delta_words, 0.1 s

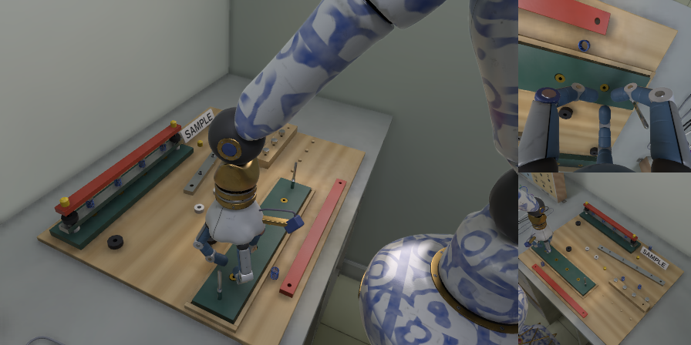R -10 506 401, 1 100 -4, -65 -2 -76, 21, tips 0 -19 132, 16 9 133, -16 10 132. Base. Camera 564, 4 61 79, 100 -6 0

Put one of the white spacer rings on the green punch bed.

R up 4 tipaway 0 open 1t500500500i500500500m500500500 B500500500
